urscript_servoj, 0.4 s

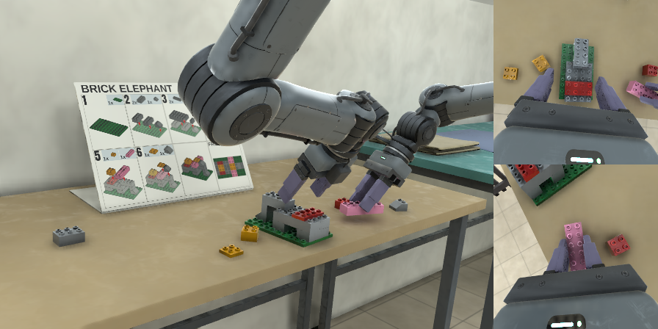R joints 7 43 -19 83 -63 -10 -167, 431 -275 42, 20 56 -80, 94 -34 0, 30. L joints 35 11 -88 93 12 -81 -105, 429 -73 96, 60 -1 -80, -2 -100 0, 80. Torso joints 488. Base. Camera -228 649 367, 73 -64 -23, -65 -76 6
servoj([0.1203, 0.7476, -0.3365, 1.4521, -1.1060, -0.1688, -2.9230]) # right
rq_move(173) # right
servoj([0.6047, 0.1920, -1.5325, 1.6224, 0.2088, -1.4154, -1.8301]) # left
rq_move(39) # left
set_torso([0.488])
set_base([0.000, 0.000, 0.0000])

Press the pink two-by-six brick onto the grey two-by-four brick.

servoj([0.3064, 0.7104, -0.5019, 1.5086, -1.1892, -0.1989, -2.8360]) # right
rq_move(255) # right
servoj([0.4823, 0.3703, -1.3023, 1.7623, -0.0011, -1.1989, -2.0612]) # left
set_base([0.000, 0.000, 0.0001])
